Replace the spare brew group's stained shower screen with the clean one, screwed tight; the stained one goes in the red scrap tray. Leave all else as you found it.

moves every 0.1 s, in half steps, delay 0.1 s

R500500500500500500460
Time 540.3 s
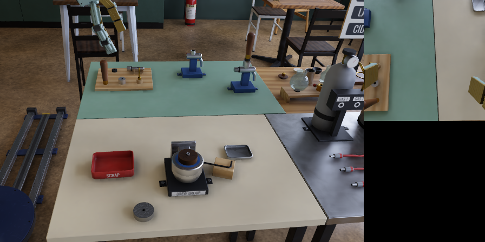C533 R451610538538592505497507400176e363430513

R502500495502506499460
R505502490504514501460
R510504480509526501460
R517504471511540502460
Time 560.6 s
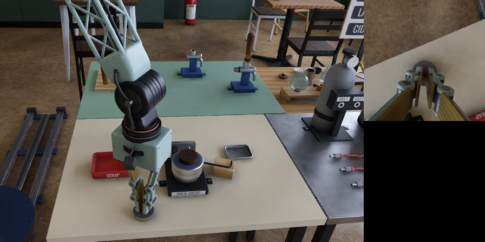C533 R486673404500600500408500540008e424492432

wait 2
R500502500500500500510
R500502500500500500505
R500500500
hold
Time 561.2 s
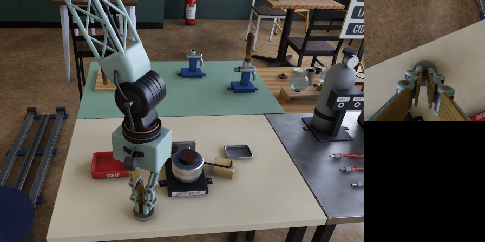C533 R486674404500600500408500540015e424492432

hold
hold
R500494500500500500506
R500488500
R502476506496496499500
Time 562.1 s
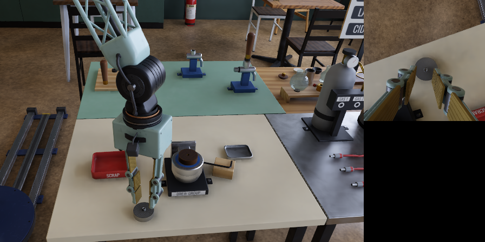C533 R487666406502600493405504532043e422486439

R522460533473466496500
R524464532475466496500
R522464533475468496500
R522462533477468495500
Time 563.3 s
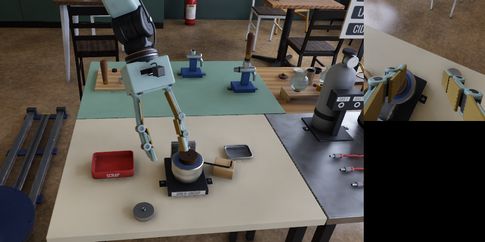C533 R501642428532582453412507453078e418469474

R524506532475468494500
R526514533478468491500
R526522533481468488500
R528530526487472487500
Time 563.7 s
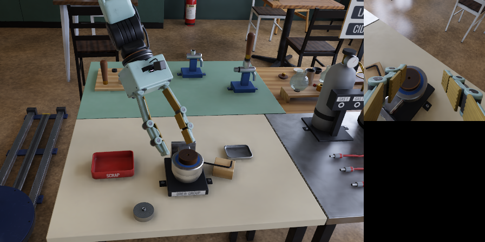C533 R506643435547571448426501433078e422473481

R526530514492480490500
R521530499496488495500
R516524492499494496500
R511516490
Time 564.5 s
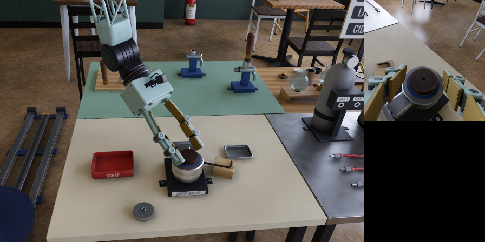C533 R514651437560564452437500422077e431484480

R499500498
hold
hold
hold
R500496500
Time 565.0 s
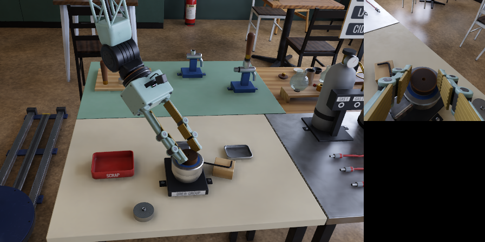C533 R514651437560564452438500422055e431484480

R500492500
R500482500
R498474501
R492468503
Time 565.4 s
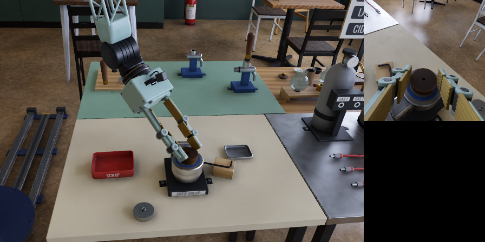C533 R514649437560564452438500422055e430482480

R480468505500504500500
R459476510502508499500
R438484517502510499500
R416502525502514499500
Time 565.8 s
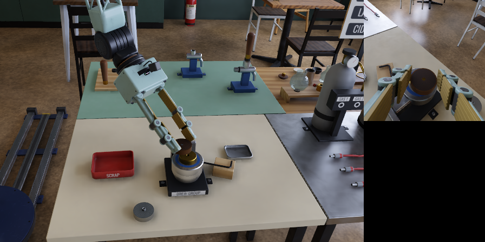C533 R507643439559564451435502424055e425476481

R400514528502518499500
R393524528500518500500
R391532527499518503500
R393540526498518505500
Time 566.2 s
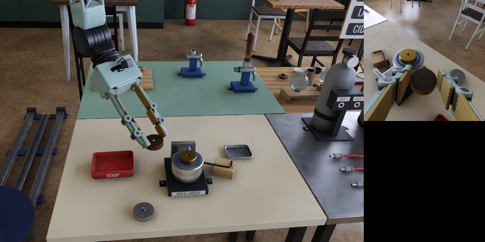C533 R486646445555564447428505431055e423474489

R395542528496516506500
R407540526496514506500
R421534521495512504500
R443526513496510506500
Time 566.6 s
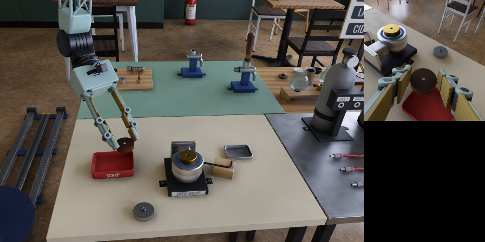C533 R464654451549564441422503438055e428480500

R465518508
R482510504
R494504502
hold
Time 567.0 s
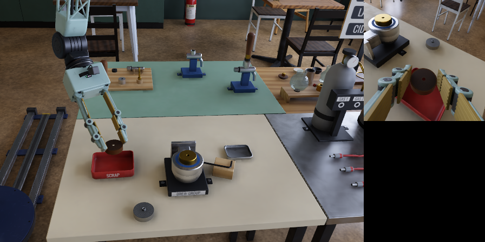C533 R457657452546564438420500440055e431485506

hold
R503508497
R506518492
R509534489
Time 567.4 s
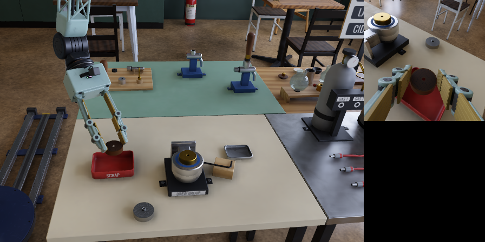C533 R458658452545564438420500441055e431486506

R509546489
R506552492
R504550494499500498500
R503540497
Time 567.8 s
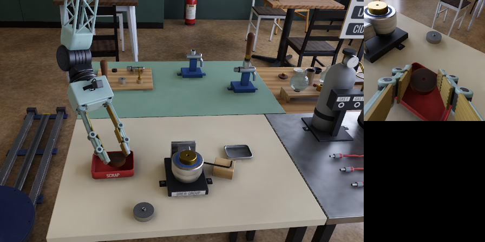C533 R459668450545564438419500441055e438496504

R501532497
R497516499
R498508501500500500510
hold
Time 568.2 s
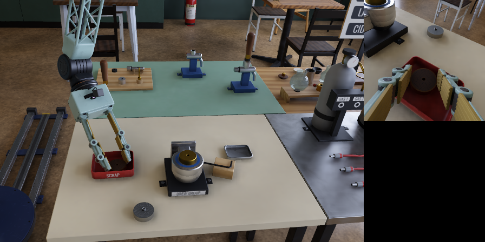C533 R460674449546564438419500441055e442504504

hold
hold
hold
hold
R500494500
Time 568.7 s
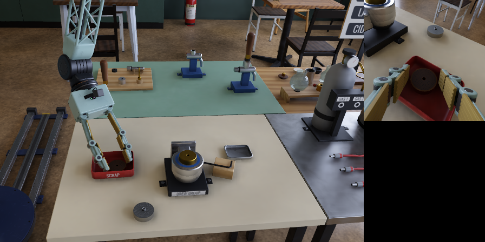C533 R460674449546564438419500441065e442504504

R501484497
R504470492501498502500
R509458482503498501515
R517452464502496499500
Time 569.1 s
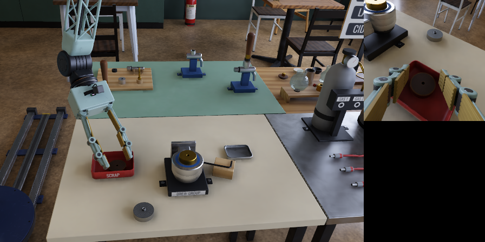C533 R460669448546564438420500440065e440500503

R527454448504494499500
R537468428504492499500
R543484415502490499500
R546506408502488499500
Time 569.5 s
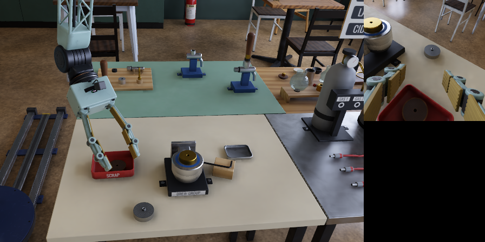C533 R467661435548565441422501437080e434489488

R548520407500486500500
R543526415500486500500
R537524428500488500500
R525516449499490498500
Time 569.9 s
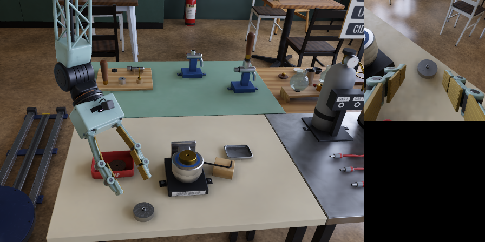C533 R477665416552566446428500431080e433491464

R517512469
R508506487499496498500
hold
hold
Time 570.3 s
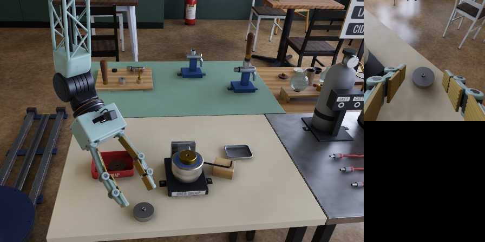C533 R480667410554565447431500428080e433493455

hold
R508514493
R514526487
R517530481
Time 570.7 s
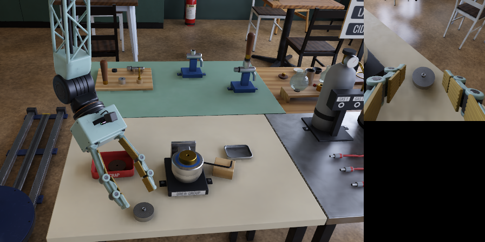C533 R481669409555565448431500428080e433495454

R518524483
R513522487
R509518490
R506510494
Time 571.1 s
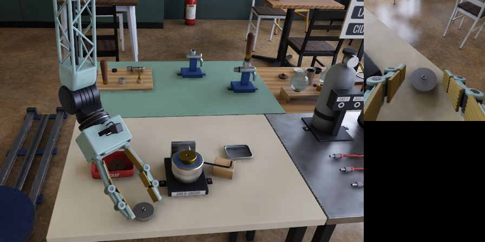C533 R484675406555565447431500428080e436501451

R505508496
hold
hold
R500500500502500499466
hold
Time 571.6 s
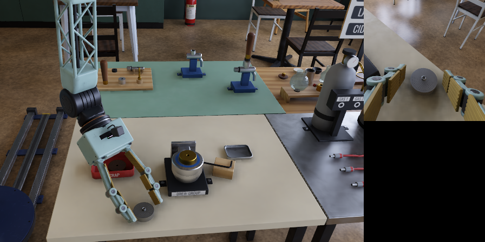C533 R485676405555565448431500428080e437503450

R500500500500500500500
hold
hold
hold
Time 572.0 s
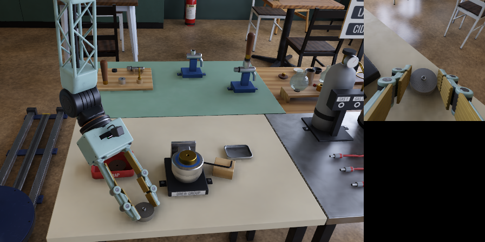C533 R485676405555565448431500428055e437502450

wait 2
R500494500
R501484502
R504468505
R510454509500498500500
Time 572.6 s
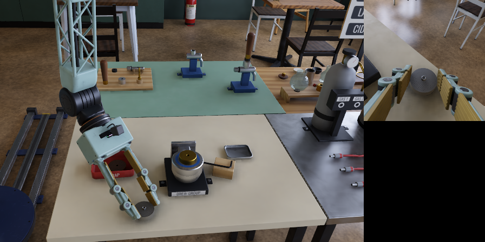C533 R485674405555565448431500428055e436501450

R516436516
R520424523500496500500
R527418529498494501500
R533418535497494499500
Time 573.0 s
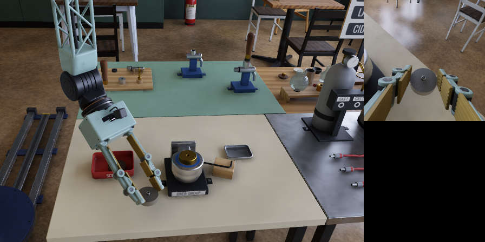C533 R488661409556565449432500426055e430488455

R540430541499494498500
R546446548499492498500
R556470559500490500500
R561486566502488499500
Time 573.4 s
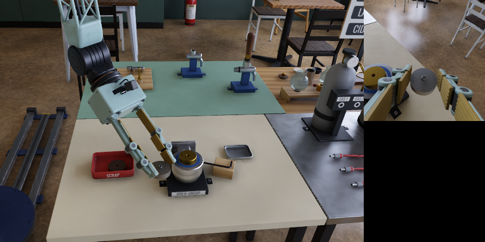C533 R497646418559564451436500423055e423476464

R561496566502488499500
R557502561502488499500
R545506550502490499500
R531508534502492499500
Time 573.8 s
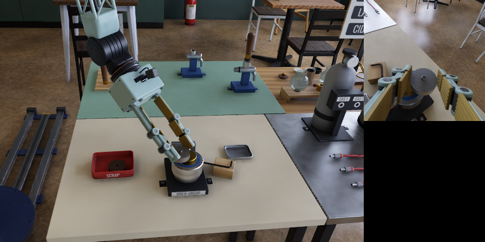C533 R510644432562565456442499419055e424476474

R517508518
R506508506
R501504502
R500502500500498500500
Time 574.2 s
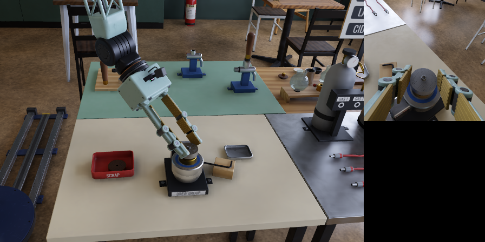C533 R514646437563565458445500417055e426478476

hold
hold
R500502500
R500508500
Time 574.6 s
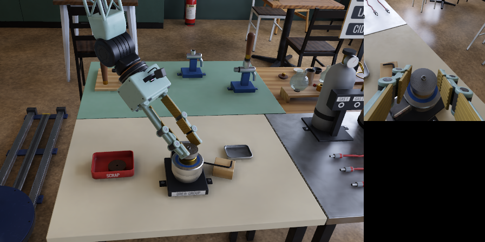C533 R514646437563565459445500416055e426478476

R500512500
R500514500
R499514498
R499514498
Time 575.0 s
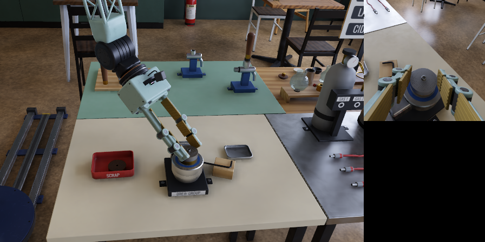C533 R514649437563565459445500416055e427480476

R498512501
R498510501
R500508500
R500506500500500500517
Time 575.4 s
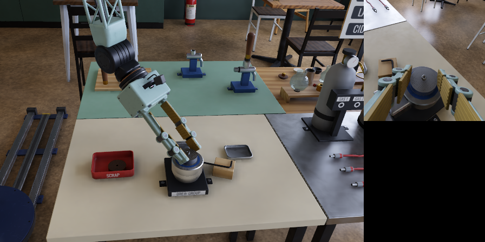C533 R514652437563565458445500416055e429482475

hold
hold
hold
hold
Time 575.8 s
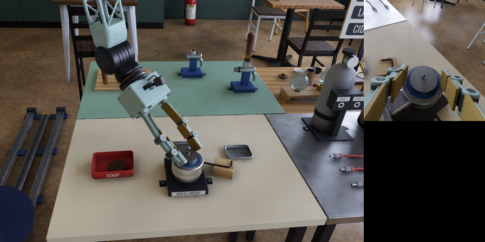C533 R514652437563565458445500416072e430483475

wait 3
R500492500
R500484500501500502460
R500478500499502504460
R501478497497504510460
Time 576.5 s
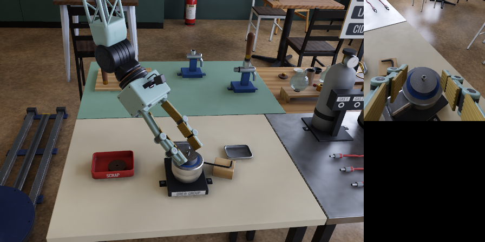C533 R514650437563565459445500416072e428481475

R501480497498508518460
R500482500502510523460
R501488502505508521472
R500496500509508520500
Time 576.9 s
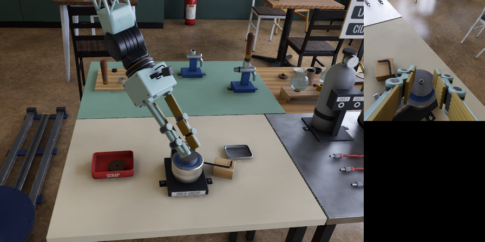C533 R514646436554572455442493419031e425476478

R502498499512508517500
R503496501513506514500
R502498499513506513500
R502500499513506513500
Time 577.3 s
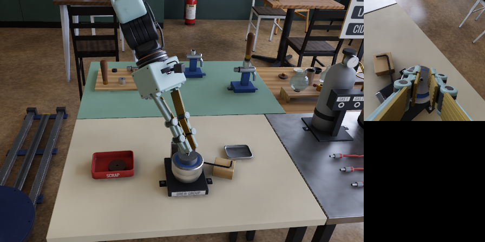C533 R514645436541581459439491422017e422473477

R502498499512504511500
R501498497510504511500
R501498496508504512500
R501500497508506512500
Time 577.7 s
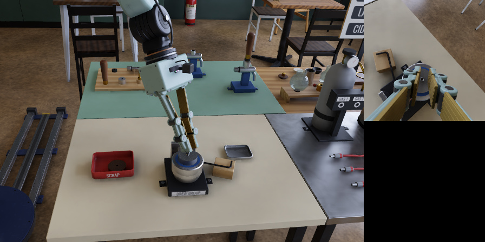C533 R515645436533587464436492423017e422473475

R499500498506506513500
R500500500508506516500
R500500500510506518500
R502498499515506518500
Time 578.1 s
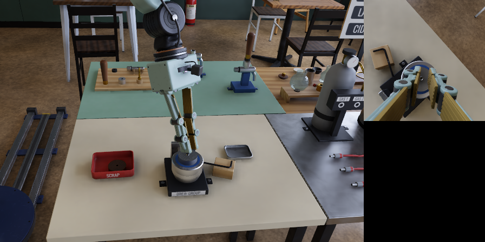C533 R515645436522592468434490426017e423475473

R502500499521504518500
R500504500526504519500
R500506500529504517500
R500510500530502513500
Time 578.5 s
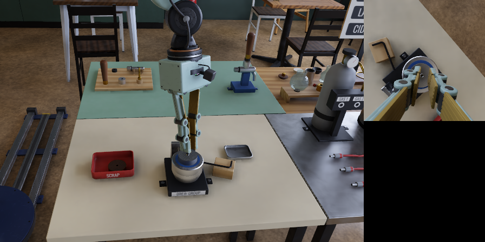C533 R515644436508598480432491427017e426479467

R499514498529502509500
R501516497520502504500
R501518497511500501500
R497516499
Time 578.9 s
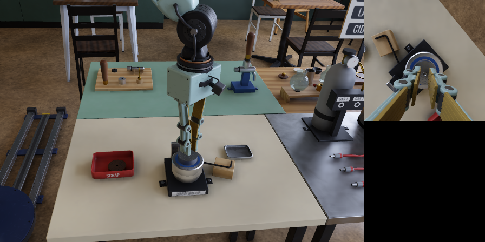C533 R516647436500600498431499427017e428485459

R499510498
hold
hold
R500498500500500500483
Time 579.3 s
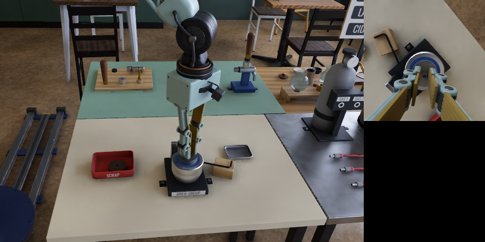C533 R515649436500600500432500427017e429487457

hold
R498500501
hold
hold
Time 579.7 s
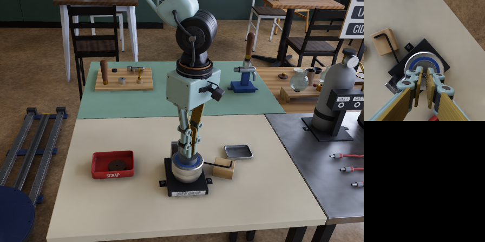C533 R515649436500600500432500427009e429487457

hold
R500502500500502500500
R500502500500528500500
R500502500500560500500
R500502500500574500500
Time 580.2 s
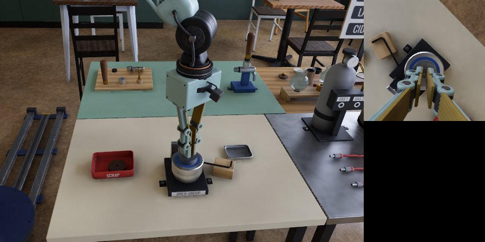C533 R515649436500600500421500438008e429487457

R500502500500578500500
R500502500500578500500
R501502502500578500500
R501502502500578500500
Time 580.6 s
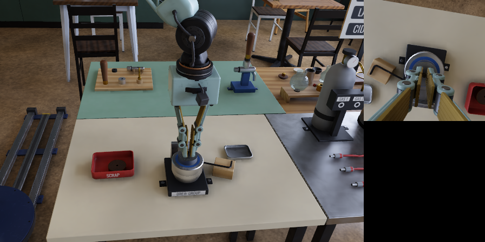C533 R515649436500600500400500494008e429487457

R500502500500578500500
R500502500502578499500
R500502500502578499500
R501502502500562500510
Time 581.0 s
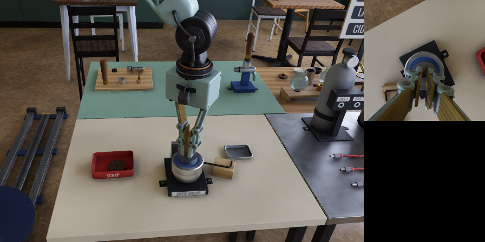C533 R515649436500600500415500552008e429487457

R501502502500530500507
R501502502500506500500
hold
hold
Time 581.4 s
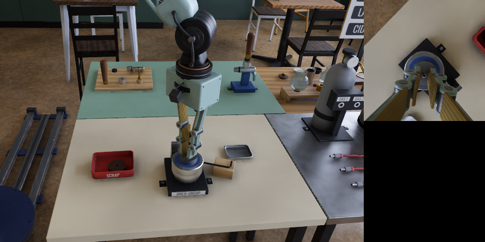C533 R515649436500600500427500569016e429487457

hold
R495500493
R486502484
R483502482
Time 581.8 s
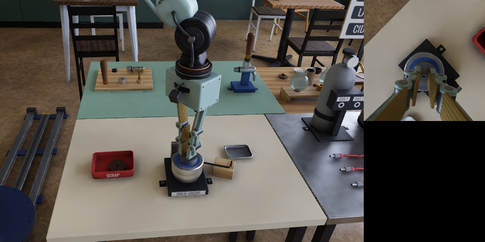C533 R514650435500600500427500568016e429487457

R490500491
hold
hold
hold
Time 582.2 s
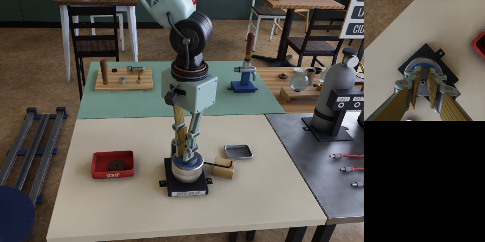C533 R513650433500600500427500568016e428486455

R507502495
R513502494
R518502502
R524500515
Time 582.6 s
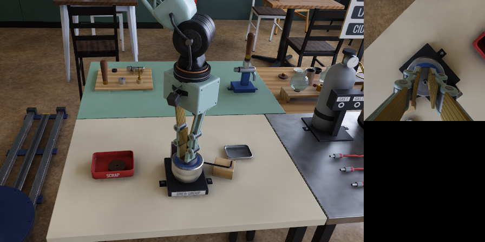C533 R514650433500600501427499568018e429487455

R529500524
R527500524
R510500522
R489500518
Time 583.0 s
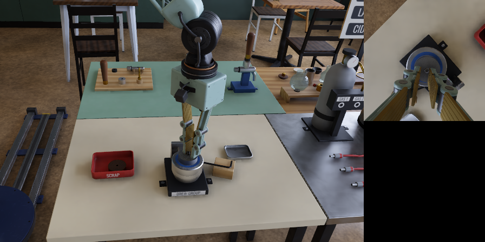C533 R518650438499600500427499568017e431489458

R478500503
R476500485
R471500476
R473500476
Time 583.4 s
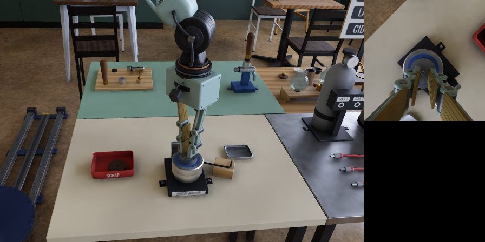C533 R515650437501600500427501568018e429486458

R490500476
R508500480
R522500497
R526502514
